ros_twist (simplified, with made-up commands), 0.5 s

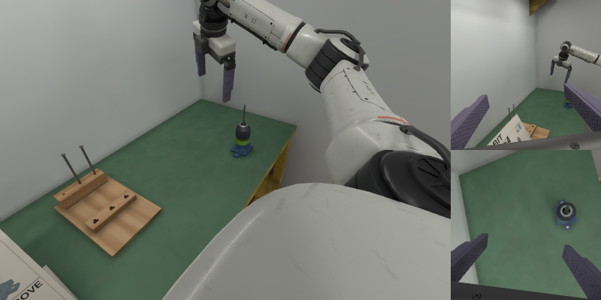R 494 -605 266, 22 -26 -94, -89 34 -30, 128. L 381 177 472, 45 -89 -7, -88 -46 11, 128. Base. Head -58 38. Camera 116 -73 519, 42 -66 -62, -85 -53 0

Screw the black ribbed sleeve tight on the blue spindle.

finished: true
